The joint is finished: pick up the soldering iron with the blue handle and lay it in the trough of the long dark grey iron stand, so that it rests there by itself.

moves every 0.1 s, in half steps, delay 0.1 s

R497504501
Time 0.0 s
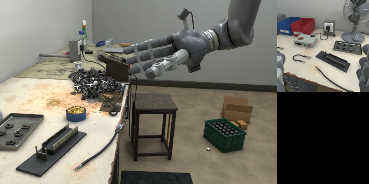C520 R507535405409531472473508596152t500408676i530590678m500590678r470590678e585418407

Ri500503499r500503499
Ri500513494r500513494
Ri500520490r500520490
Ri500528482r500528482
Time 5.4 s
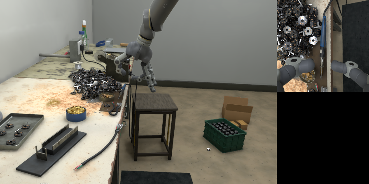C520 R495577519467592523593536491030t500472658i530622659m500525660r470622659e547464422

R491522507
R486540514
R480552518
R478556517
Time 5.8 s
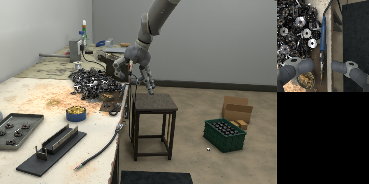C520 R493583521467592523593535491030t500472658i530622659m500525660r470622659e546469425

R481552516
R485540511
R487530506
R490522505
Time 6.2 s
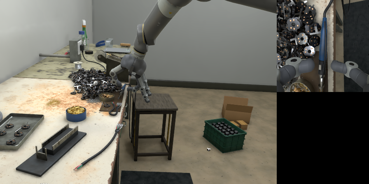C520 R490593524467592522593535491030t500472658i530622659m500525660r470622659e545480429

R492520503
hold
hold
hold
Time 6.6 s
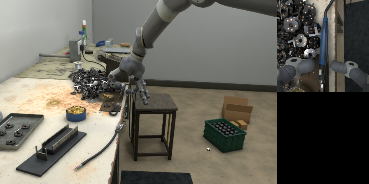C520 R488596525467592523593535491030t500472658i530622659m500525660r470622659e545484430

R498504499
Rt500504500i500503497m500496500r500503497
Rt500505500m500495500
hold
Rt500504500i500503497m500495500r500503497
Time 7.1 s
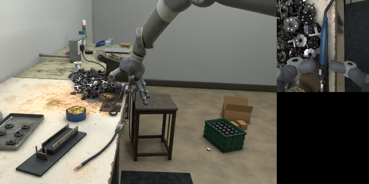C520 R488596525467592523593536491023t500475658i530621660m500522660r470621660e545484430

Rt500503500m500495500
Rt500503500m500495500
Rt500503500m500495500
Rt500504500m500495500
